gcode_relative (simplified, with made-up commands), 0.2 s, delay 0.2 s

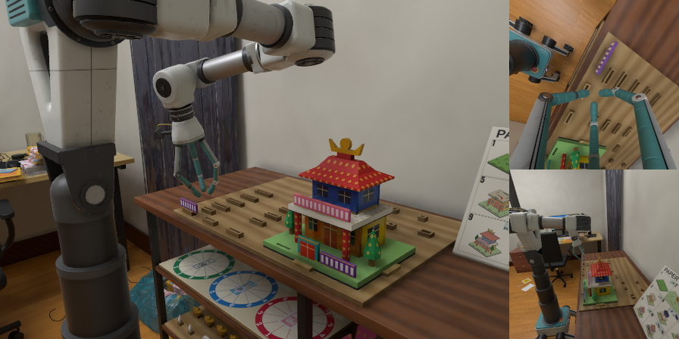R 357 150 99, 21 -1 -98, 98 0 21, 22, tips 0 -17 199, 15 9 200, -15 8 200. Base. Camera -213 -734 432, 63 74 -26, 76 -65 -4

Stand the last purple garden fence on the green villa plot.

G91 G1 X0.4 Y15.7 Z-10.5 A0.0 B0.0 C0.0 S22.2
